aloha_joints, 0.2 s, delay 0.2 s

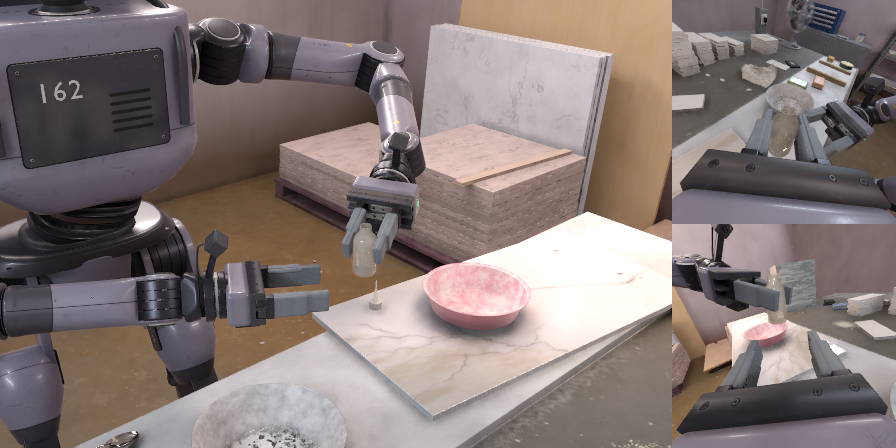R joints 38 7 -69 81 -83 1 -61, 468 171 903, 43 90 0, 90 -43 1, 64. L joints 61 74 -79 107 -29 21 -79, 497 230 959, 54 -78 -32, -82 -58 1, 33. Torso joints 366. Camera 1188 -315 1404, -74 53 -42, 58 81 1
[1.069, 1.284, -1.385, 1.862, -0.502, 0.365, -1.382, 0.35, 0.664, 0.123, -1.197, 1.417, -1.444, 0.025, -1.057, 0.69, 0.366]

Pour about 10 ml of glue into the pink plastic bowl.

[1.355, 1.343, -1.618, 1.795, -0.940, 0.502, -0.869, 0.31, 0.696, 0.243, -1.284, 1.538, -1.275, -0.050, -1.148, 0.69, 0.366]
